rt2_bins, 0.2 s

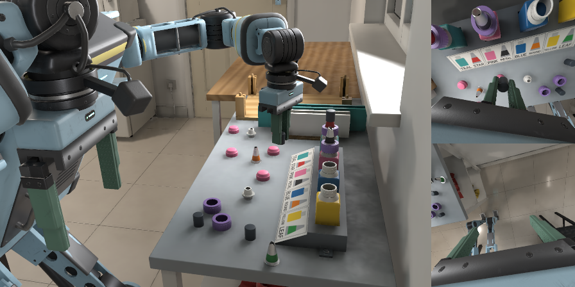R 340 -314 271, 0 0 -100, 0 -100 0, 110. L 504 237 125, -1 -1 -100, -45 -89 1, 21. Base. Camera 581 -666 515, -23 88 -41, 97 23 -5

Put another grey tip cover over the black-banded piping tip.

0 128 128 128 128 128 128 0 155 129 148 128 128 158 225 128 128 128
